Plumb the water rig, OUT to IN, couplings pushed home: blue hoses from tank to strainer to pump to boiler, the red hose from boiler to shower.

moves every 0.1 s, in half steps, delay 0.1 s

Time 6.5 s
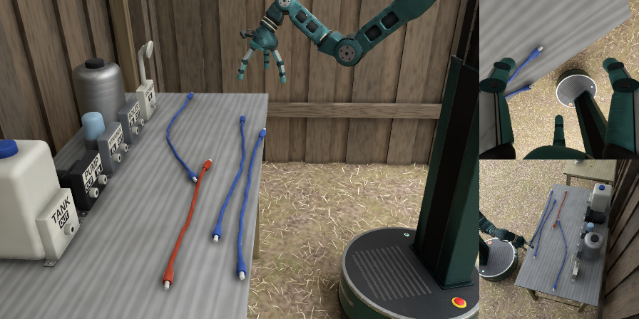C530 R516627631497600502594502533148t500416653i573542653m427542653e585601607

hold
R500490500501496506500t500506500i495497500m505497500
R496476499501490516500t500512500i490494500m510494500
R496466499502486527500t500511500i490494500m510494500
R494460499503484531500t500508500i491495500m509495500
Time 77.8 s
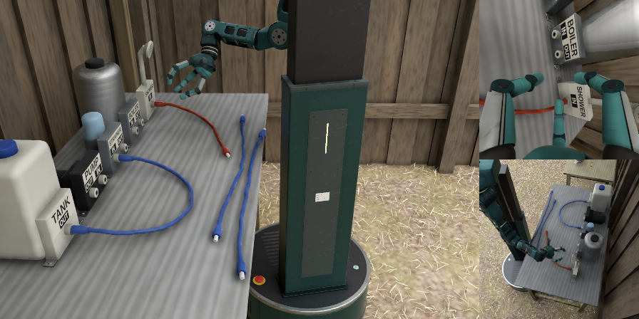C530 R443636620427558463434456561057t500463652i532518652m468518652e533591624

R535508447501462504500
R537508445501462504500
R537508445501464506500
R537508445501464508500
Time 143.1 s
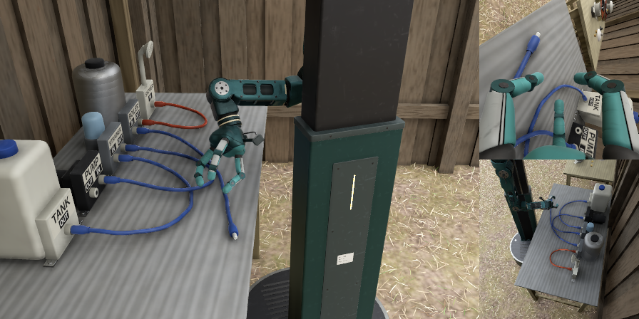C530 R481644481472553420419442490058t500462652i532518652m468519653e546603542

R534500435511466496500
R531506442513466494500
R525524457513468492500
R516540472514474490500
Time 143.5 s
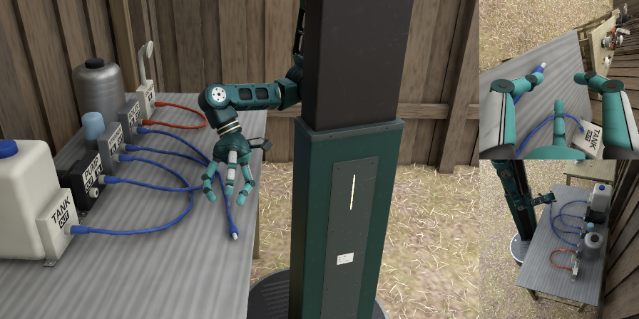C530 R490647466497562421424448462058t500462652i532518652m468519653e536602536

R508546489514482488500
R502542502512488490500
R499526506507494493500
hold
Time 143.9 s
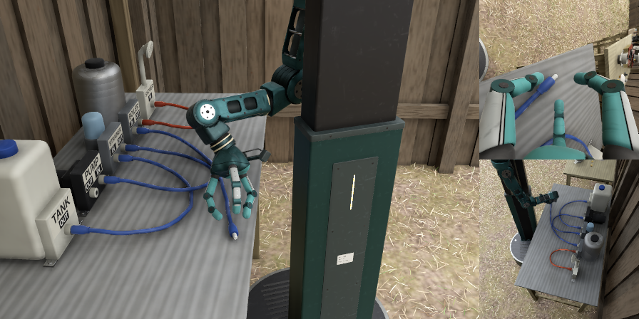C530 R491655465509567427425456451058t500462652i532518652m468519653e529600532

hold
hold
hold
R495518503499500494500t500505500i496498500m505497500
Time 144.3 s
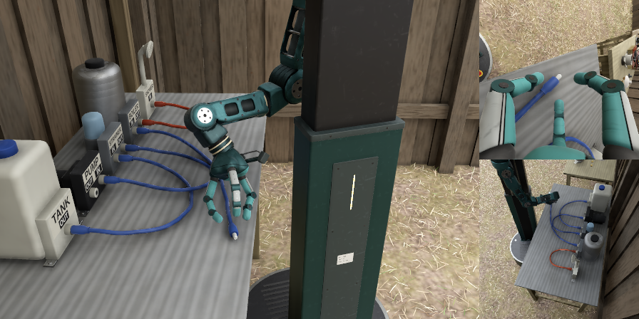C530 R491655466510568427425457450058t500462652i532518652m468519653e529600532

R491538505498502488500t500511500i491495500m510494500
R491544505500502490500t500512500i490494500m511494500
R493540503501502494500t500512500i490494500m511494500
R498526502t500512500i490494500m511494500
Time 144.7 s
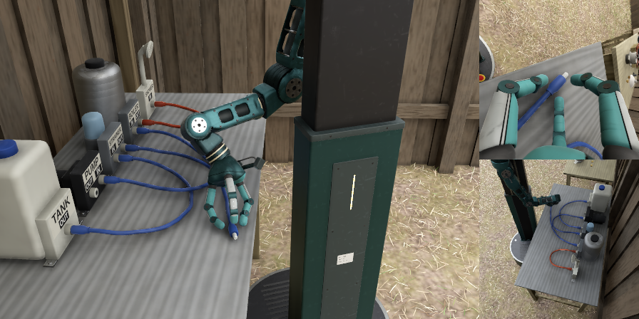C530 R490662466514566426422462451035t500475652i523513652m477513653e523599530

R500518502t500510501i490494500m510494500
Rt500503501i495497500m501500500
Rt500500499i497498498m504497497
Rt500504496i493496494m510494493
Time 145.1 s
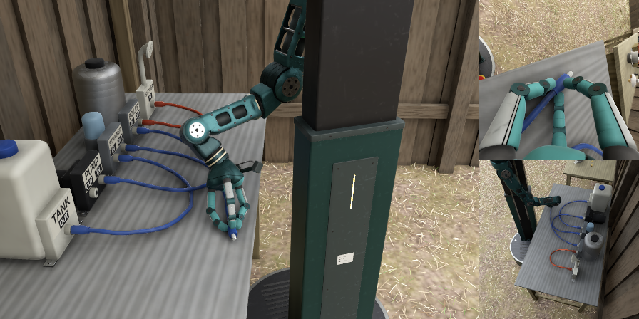C530 R489663467514566426421461452017t500484652i515509653m484509653e523598530

Rt500507495i489494492m514492492
Rm513493493
Ri491495495m512493494
hold
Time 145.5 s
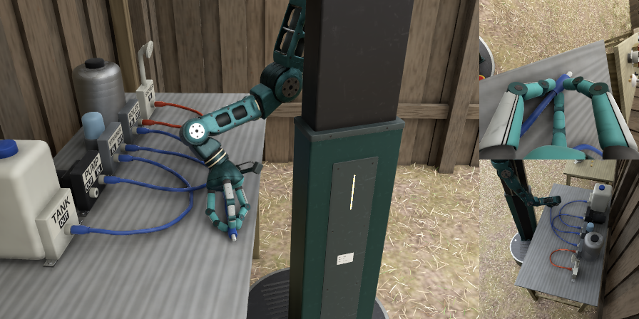C530 R489664466513566426421461452015t500484650i514508650m485508651e523598530

R504510503502500498500
R502500502
R502488500
R502470500i494496497m513492493
